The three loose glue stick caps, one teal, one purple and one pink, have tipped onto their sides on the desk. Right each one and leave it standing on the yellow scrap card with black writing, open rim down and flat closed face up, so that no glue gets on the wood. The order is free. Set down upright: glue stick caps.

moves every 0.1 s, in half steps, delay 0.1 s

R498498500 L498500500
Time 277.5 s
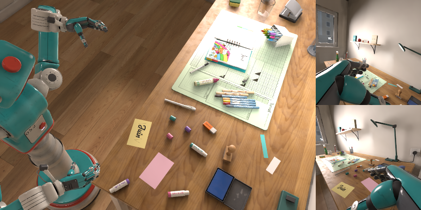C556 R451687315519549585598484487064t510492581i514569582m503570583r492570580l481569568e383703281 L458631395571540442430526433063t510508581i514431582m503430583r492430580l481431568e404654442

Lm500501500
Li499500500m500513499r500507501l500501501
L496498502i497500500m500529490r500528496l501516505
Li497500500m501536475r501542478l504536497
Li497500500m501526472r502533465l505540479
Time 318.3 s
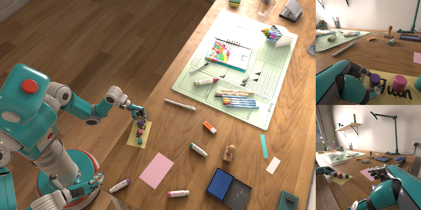C556 R451707315519549585598484487064t510492581i514569582m503570583r492570580l481569568e385725280 L491733380530562427407500462011t511484582i511456583m504471546r493473540l485474537e431755401

L498448504506500502500t499520500i500479499m500500502
L503424514514502505500t499520500i500479499m500500502r500501502e574444529
L506412530523502509500m500500502l501500501e582418561
L509418546527500510500i500495499r500500501e567406576
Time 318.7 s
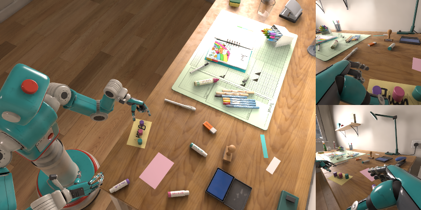C556 R451707315519549585598484487064t510492581i514569582m503570583r492570580l481569568e385725280 L492720383527569433407500463045t510506582i510431582m504471548r493474542l485474538e444744407

L510430553525500510500r500500501e543410573
L509446550518500507500l500500501e522428559
L507460540510500505500r500500501e509448544
L501478522504500502500e502472524
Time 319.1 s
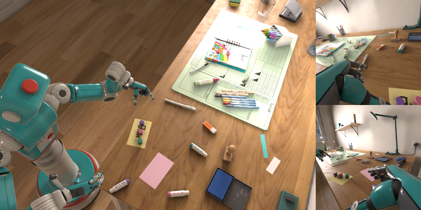C556 R451707315519549585598484487064t510492581i514569582m503570583r492570580l481569568e385725280 L494708394522579443407500463047t510508581i510431582m504471549r493474543l486474539e450728420

hold
L498498500
hold
hold
hold
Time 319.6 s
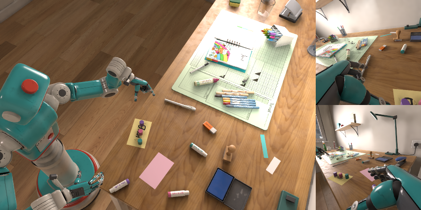C556 R451707315519549585598484487064t510492581i514569582m503570583r492570580l481569568e385725280 L494707394522580444407500463047t510508581i510431582m504471549r493474543l486474539e450727421

hold
L498500498
hold
hold
L498498500
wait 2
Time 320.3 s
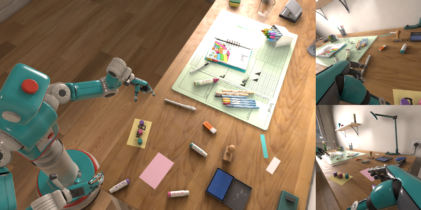C556 R451707315519549585598484487064t510492581i514569582m503570583r492570580l481569568e385725280 L494707394522580444407500463047t510508581i510431582m504471549r493474543l486474539e450727421

hold
hold
hold
hold
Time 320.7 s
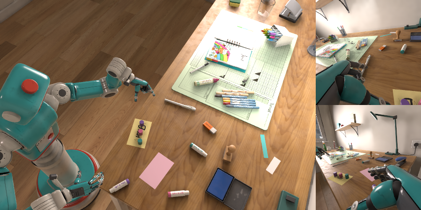C556 R451707315519549585598484487064t510492581i514569582m503570583r492570580l481569568e385725280 L494707394522580444407500463047t510507581i510431582m504471549r493474543l486474539e450727421

done
